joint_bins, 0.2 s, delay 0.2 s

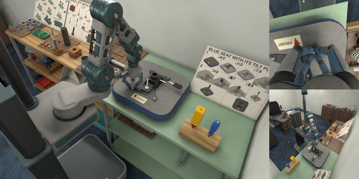R joints 17 -17 9 145 0 26 -43, 450 -52 85, 0 0 -100, 74 68 0, 14, tips 0 -17 158, 18 0 157, 0 16 158, -16 0 157. Torso joints 585. Base. Camera -169 -617 921, 52 46 -72, 68 -73 2

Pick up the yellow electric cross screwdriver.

129 128 107 127 128 150 128 29 128 125 128 130 128 128 128 131 128 126 128 128 128 128 128 128
